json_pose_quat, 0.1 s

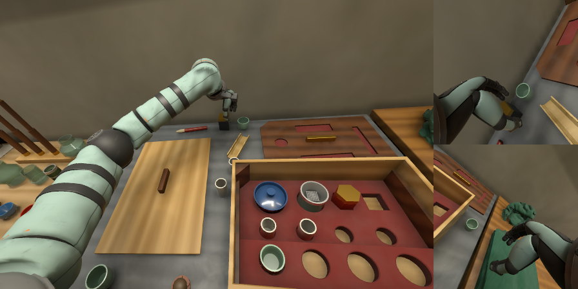R 520 -361 173, 0 -1 -100, 100 0 0, 46, tips 13 10 104, 18 69 105, 3 69 105. L 728 263 96, -1 -2 -100, -100 0 1, 49, tips 13 -9 104, 18 -70 105, 3 -70 105. Base. Head 25 28. Camera 235 39 465, 62 38 -69, 41 -90 -13
{"right": {"position": [0.520, -0.361, 0.173], "rotation": [0.002, 0.706, 0.708, -0.003], "gripper": 0.046, "thumb": [0.013, 0.010, 0.104], "index": [0.018, 0.069, 0.105], "middle": [0.003, 0.069, 0.105]}, "left": {"position": [0.728, 0.263, 0.096], "rotation": [0.011, 0.706, -0.708, 0.004], "gripper": 0.049, "thumb": [0.013, -0.009, 0.104], "index": [0.018, -0.070, 0.105], "middle": [0.003, -0.070, 0.105]}, "base": [0.000, 0.000, 0.000], "head": [0.445, 0.486]}

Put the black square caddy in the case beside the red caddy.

{"left": {"position": [0.747, 0.290, 0.088], "rotation": [0.005, 0.769, -0.639, 0.002], "middle": [0.003, -0.071, 0.105]}}
